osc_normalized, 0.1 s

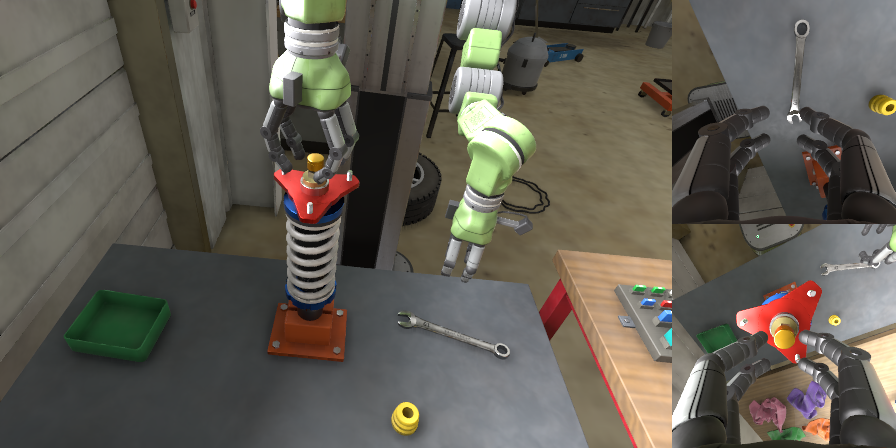R 604 -73 422, -1 0 -100, 27 96 0, 34, tips 18 -25 146, 18 25 146, -18 25 146, -18 -25 146. L 497 198 175, 0 0 -100, 98 -19 0, 33, tips 18 25 147, 18 -24 147, -18 -24 147, -18 24 147. Base. Camera 1073 21 726, -75 -8 -65, -16 98 6

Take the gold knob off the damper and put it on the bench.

[-0.001, 0.000, -0.004, 0.000, 0.000, 0.000, 0.46, 0.000, 0.000, 0.000, 0.000, 0.000, 0.000, 0.000, 0.000, 0.000, 0.000, 0.000, 0.000, 0.000, 0.000, 0.000, 0.000, 0.000, 0.000, 0.48, 0.000, 0.000, 0.000, 0.000, 0.000, 0.000, 0.000, 0.000, 0.000, 0.000, 0.000, 0.000, 0.000, 0.000, 0.000]
